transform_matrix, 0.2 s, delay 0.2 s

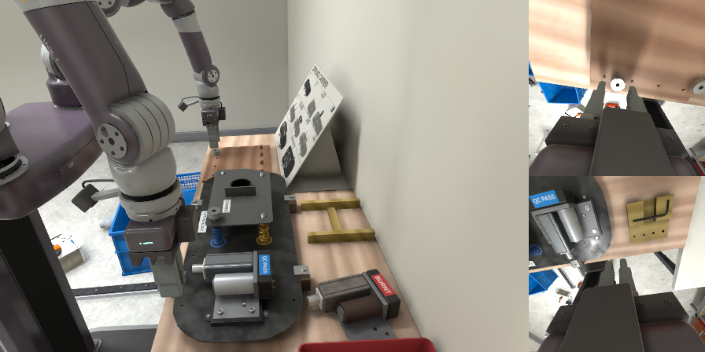R 376 -335 140, 0 0 -100, 1 -100 0, 13. L 344 419 25, 0 0 -100, 0 -100 0, 41. Base. Camera 512 -696 497, -1 88 -48, 100 -2 -5
right matrix: 1.000 0.008 0.003 0.376 0.008 -1.000 -0.001 -0.335 0.003 0.001 -1.000 0.140; gripper: 0.013
left matrix: 1.000 -0.001 -0.001 0.344 -0.001 -1.000 -0.003 0.419 -0.001 0.003 -1.000 0.025; gripper: 0.041
base: 0.000 0.000 0.000

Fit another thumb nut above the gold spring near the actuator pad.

right matrix: 1.000 0.008 0.002 0.376 0.008 -1.000 0.000 -0.335 0.002 0.000 -1.000 0.140
left matrix: 1.000 0.003 -0.001 0.343 0.003 -1.000 -0.003 0.418 -0.001 0.003 -1.000 0.021
